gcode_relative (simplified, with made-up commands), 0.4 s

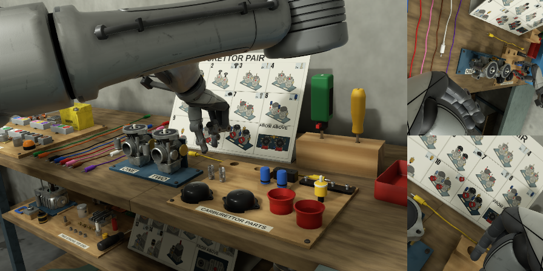R 637 -103 917, 0 0 -100, 100 0 0, 12, tips 15 31 134, 16 70 135, 7 47 80, -11 43 71. L 576 361 1089, -58 -80 18, -27 39 88, 22, tips 15 -31 134, 25 -69 136, 6 -70 135, -11 -70 131. Base. Camera -33 -636 1204, 74 60 -30, 61 -79 -8

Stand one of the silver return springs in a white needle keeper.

T1 G91 G1 X-0.6 Y-0.6 Z-40.6 A0.4 B0.3 C0.0 S11.7
T2 G91 G1 X0.0 Y0.0 Z0.0 A0.0 B0.0 C0.0 S22.0
